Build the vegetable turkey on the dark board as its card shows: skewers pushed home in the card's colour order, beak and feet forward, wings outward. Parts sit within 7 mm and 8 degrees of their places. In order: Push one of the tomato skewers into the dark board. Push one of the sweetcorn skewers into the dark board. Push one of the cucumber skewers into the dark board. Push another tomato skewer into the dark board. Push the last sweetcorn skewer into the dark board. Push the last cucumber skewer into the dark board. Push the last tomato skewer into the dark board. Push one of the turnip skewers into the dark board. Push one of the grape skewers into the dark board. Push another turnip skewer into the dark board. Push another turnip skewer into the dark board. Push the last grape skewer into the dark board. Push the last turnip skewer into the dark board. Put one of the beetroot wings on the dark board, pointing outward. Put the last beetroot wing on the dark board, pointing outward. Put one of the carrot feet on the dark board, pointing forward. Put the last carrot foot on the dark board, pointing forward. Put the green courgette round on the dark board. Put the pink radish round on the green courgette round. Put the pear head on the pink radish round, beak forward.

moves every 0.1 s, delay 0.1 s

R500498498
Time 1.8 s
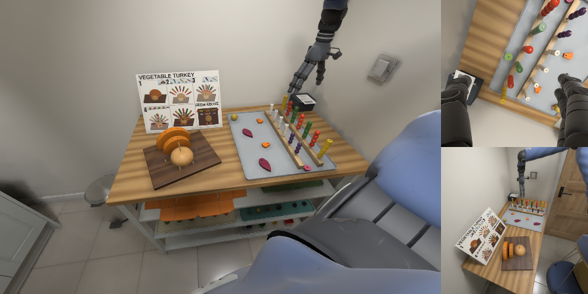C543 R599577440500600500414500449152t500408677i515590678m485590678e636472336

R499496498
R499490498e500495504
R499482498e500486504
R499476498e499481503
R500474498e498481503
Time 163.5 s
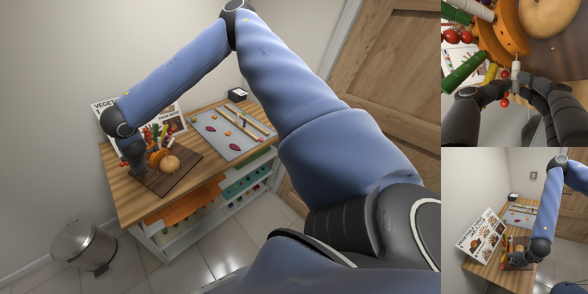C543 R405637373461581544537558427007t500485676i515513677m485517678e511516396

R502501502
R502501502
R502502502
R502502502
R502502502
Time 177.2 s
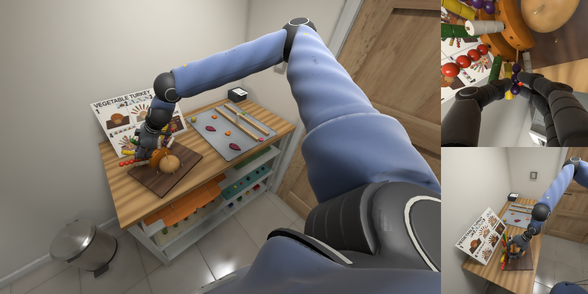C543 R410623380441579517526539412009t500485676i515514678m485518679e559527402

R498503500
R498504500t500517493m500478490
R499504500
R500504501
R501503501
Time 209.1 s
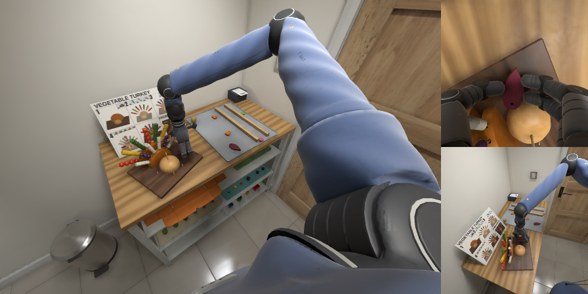C543 R450652405500600500542500409028t500472659i515520660m485526660e549521401

R500504498
R500504499
R500504499
R499504498
R499504498
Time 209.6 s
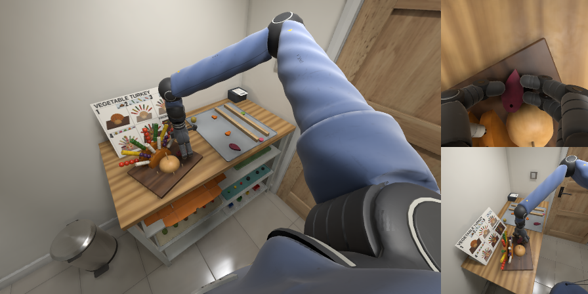C543 R450655405500600500542500409026t500473659i515518659m485525660e548523402

R500503498
R500503498
R500498498
hold
hold
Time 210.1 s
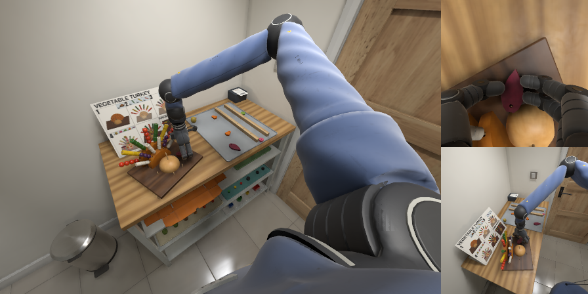C543 R450656405500600500542500409026t500472659i515518659m485525659e548524402

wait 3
R500499499
hold
R500500498
Rt500508496i500496499
hold
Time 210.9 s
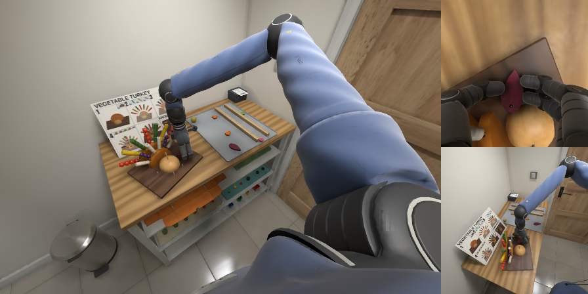C543 R450656405500600500542500409026t500472659i515518659m485524659e548524402

R499499498
hold
R499500499
hold
R500499498
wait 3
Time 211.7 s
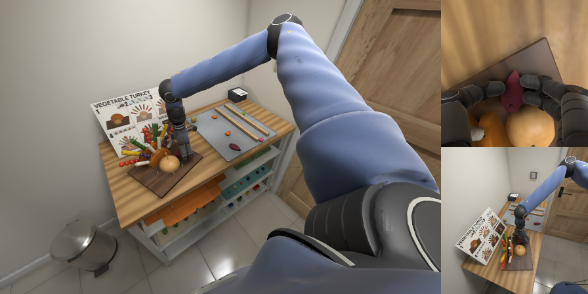C543 R450656405500600500542500409026t500473659i515518660m485525659e548524402

R500501498
R500503498
R500505498
R500498499
hold
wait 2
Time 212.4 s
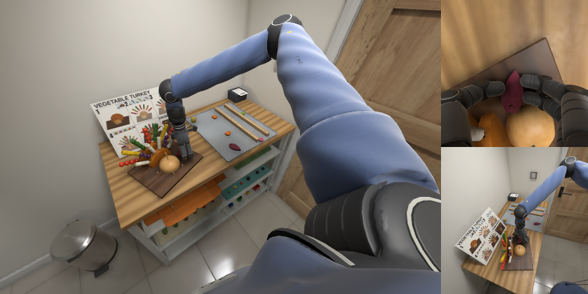C543 R450656406500600500542500409026t500473658i515518660m485525659e548524402

hold
hold
R499496498
R499493498
R500490498
R500488498
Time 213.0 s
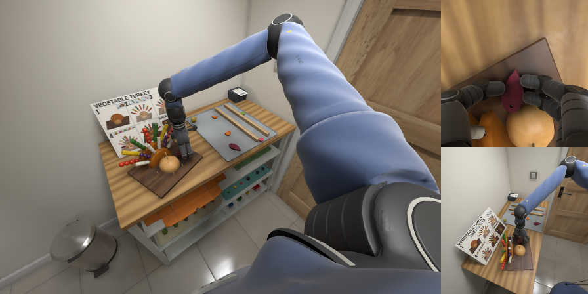C543 R450655405500600500542500409026t500473659i515518660m485525659e549524402

R499489498
R499492499
hold
hold
hold
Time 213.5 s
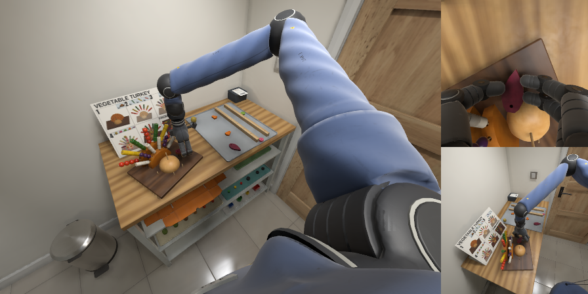C543 R450651405500600500542500409026t500473658i515518660m485525659e549522402

R501498499502500499500
R502498499506500498500
R502499499509500496500
R501501498510500495500
R499503498508500496500
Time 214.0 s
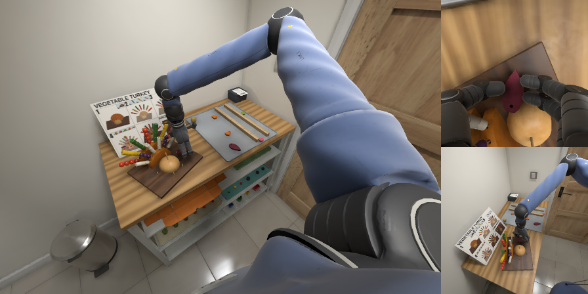C543 R451651406503600508543506410026t500473658i515518660m485525659e546520401

R499503499
R500503499
R501504499
R500504498
R499504498
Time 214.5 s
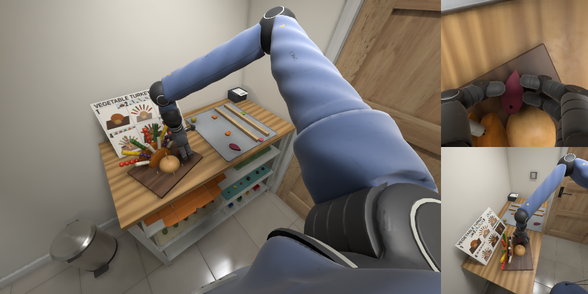C543 R451654406507599514543510410026t500473658i515518660m485525659e542520401

R499504498
R500504499e497501500
R500504499e497501500
R500504499e499505501
R500504498e501508502
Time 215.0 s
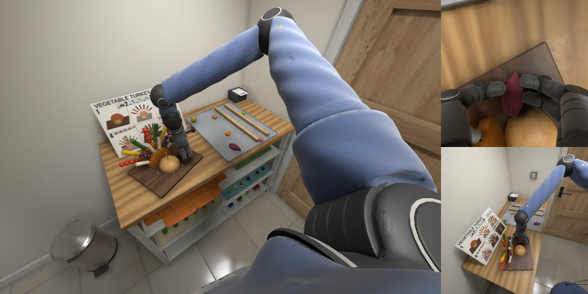C543 R451656406507599514543510410025t500474658i515517659m485525659e540521401

R500504498e501508502
R500498499e499502500
hold
hold
hold
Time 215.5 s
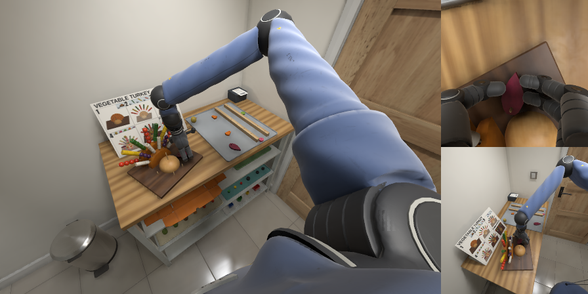C543 R451657406507599514543510410024t500474658i515517659m485525659e540521401

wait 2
Rt500505498m500496500
Rt500502500i500499500m500499500
Rt500499500i500501500m500501500
Rt500498500i500503500m500502500
Rt500496499i500504500m500503499
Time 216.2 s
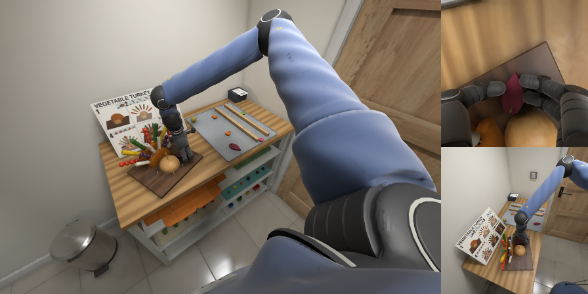C543 R451657406507599514543510410025t500474659i515517659m485526660e540521401

Rt500495500i500506500m500504500
Rt500493500i500513500m500507500
Rt500495500m500504500
Rt500498500
R500499498
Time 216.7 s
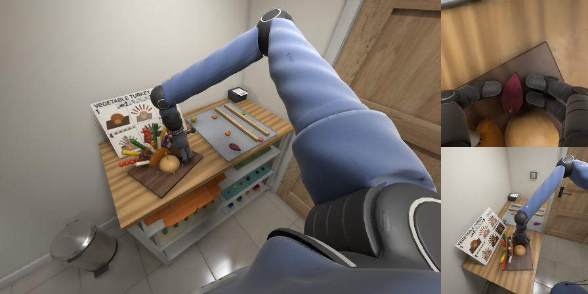C543 R451657406507599514543510410042t500466658i515529660m485532660e540521401

hold
R500499500m500501501
R500499503
R501499506
R502499508
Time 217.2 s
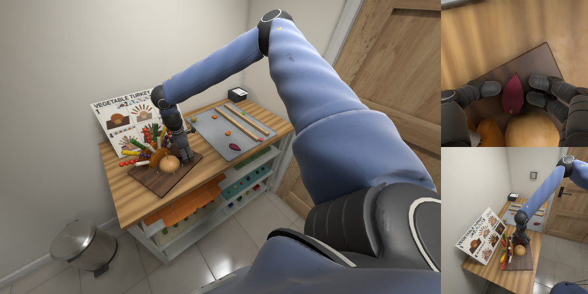C543 R451657407507599514543510410044t500466658i515532660m485532660e541522402

R502499510
R502499511
R502499512m500501501
R502499512
R502499511
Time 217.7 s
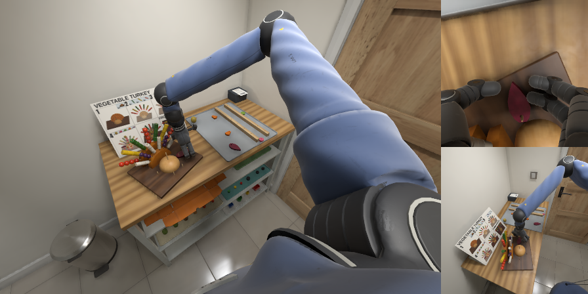C543 R453657413507599514543510410044t500466658i515532660m485532660e542522402

R502499509
R501499506
R500499504
hold
hold
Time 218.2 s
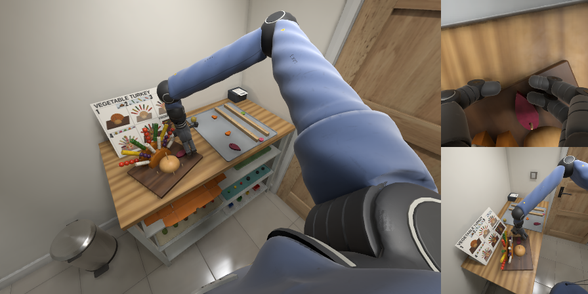C543 R454657418507599514543510410044t500466658i515532660m485533660e544522402

hold
R500499499
hold
hold
R500499500
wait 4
R499499498
hold
hold
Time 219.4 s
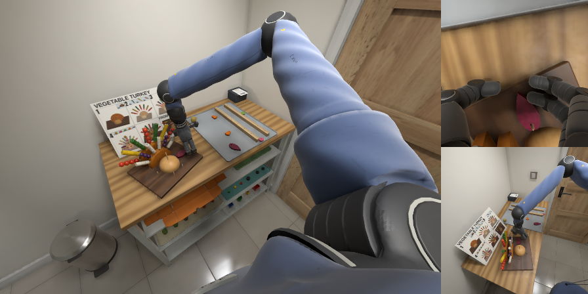C543 R454657418507599514543510410044t500466658i515532660m485533660e544522402

hold
R500495498
R501489498
R504482498501502500500
R509479498500504501500t500499500i500501500m500500499e512488497
R521482499499509501500e523492498
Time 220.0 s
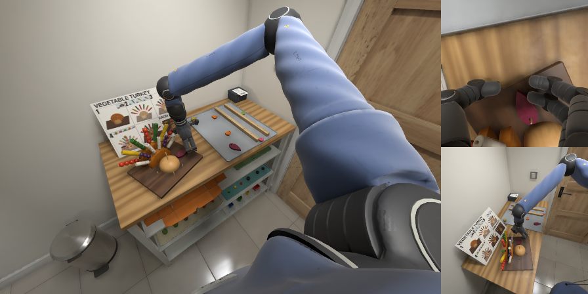C543 R455652418506599515541511409044t500466658i515532660m485533661e546520401

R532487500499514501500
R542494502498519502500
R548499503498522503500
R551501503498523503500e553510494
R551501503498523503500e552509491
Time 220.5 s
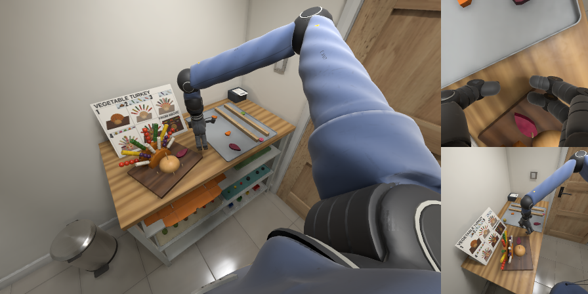C543 R476648419506599510509509401045t500465658i515533660m485533660e567520399

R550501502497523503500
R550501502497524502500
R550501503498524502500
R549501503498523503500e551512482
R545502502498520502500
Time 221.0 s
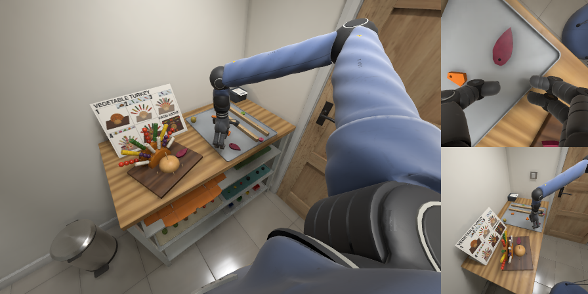C543 R505650421502600503463504407045t500465658i515533660m485533660e597526392

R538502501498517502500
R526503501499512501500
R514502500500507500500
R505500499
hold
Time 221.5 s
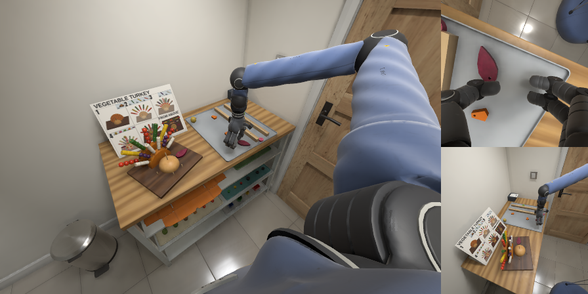C543 R520652423500600501441500419045t500465658i515533660m485533660e614531385

hold
R504498501500498500500
R510497505500495500500
R518496509500490500500
R524496512500487500500e515501491
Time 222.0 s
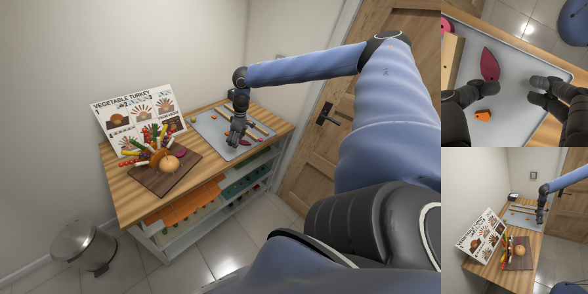C543 R523651425500600501446500416045t500465658i515533660m485533660e617531384

R526497513500486500500e514500491
R524497513500487500500
R517499509500491499500
R509500504500495499500
R503500501
